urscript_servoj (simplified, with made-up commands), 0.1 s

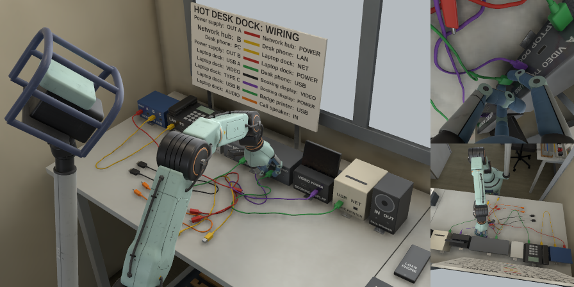R joints -12 20 81 -14 48 18, 627 89 45, 34 -7 -94, 94 2 33, 30, tips 0 28 102, 17 10 147, -18 10 147. Torso joints 41. Base. Camera -501 -759 1179, 59 56 -58, 65 -76 -7
servoj([-0.2074, 0.3546, 1.4065, -0.2442, 0.8322, 0.3181])
rq_move(201)
set_thumb([0.000, 0.028, 0.102])
set_index([0.017, 0.010, 0.147])
set_middle([-0.018, 0.010, 0.147])
set_torso([0.041])
set_base([0.000, 0.000, 0.0000])

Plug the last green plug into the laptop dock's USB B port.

servoj([-0.2052, 0.3498, 1.4126, -0.2326, 0.8342, 0.3151])
rq_move(200)
set_thumb([0.000, 0.029, 0.103])
set_index([0.018, 0.010, 0.147])
